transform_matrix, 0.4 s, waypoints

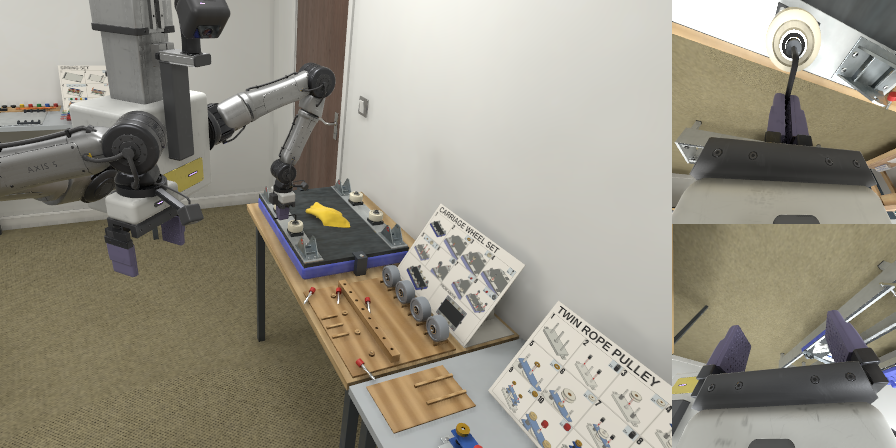R 407 -449 543, 0 0 -100, 0 -100 0, 94. L 170 442 153, 0 -1 -100, 82 -58 0, 4. Base. Camera 885 -927 932, -31 83 -46, 92 38 7
right matrix: 1.000 0.001 0.001 0.407 0.001 -1.000 -0.001 -0.449 0.001 0.001 -1.000 0.543; gripper: 0.094
left matrix: 0.578 0.816 0.002 0.170 0.816 -0.578 -0.006 0.442 -0.003 0.005 -1.000 0.153; gripper: 0.004
base: 0.000 0.000 0.000

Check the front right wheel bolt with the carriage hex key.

right matrix: 1.000 0.001 0.000 0.407 0.001 -1.000 -0.001 -0.448 0.000 0.001 -1.000 0.542
left matrix: 0.654 0.757 -0.004 0.165 0.757 -0.654 0.002 0.446 -0.001 -0.004 -1.000 0.153; gripper: 0.000
